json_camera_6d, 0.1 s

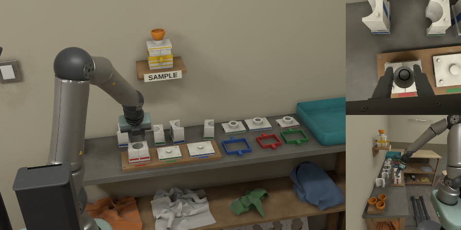R -135 84 1568, 0 59 81, 99 -11 8, 33. Base. Camera 936, -6 -87 -49
{"arm": {"position": [-0.135, 0.084, 1.568], "rotation": [-0.142, -0.798, 0.586, 0.990, -0.114, 0.085], "gripper": 0.033}, "base": [0.000, 0.000, 0.000]}

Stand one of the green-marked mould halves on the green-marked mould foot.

{"arm": {"position": [-0.104, 0.063, 1.602], "rotation": [-0.126, -0.811, 0.571, 0.992, -0.105, 0.070], "gripper": 0.033}, "base": [0.000, 0.000, 0.000]}
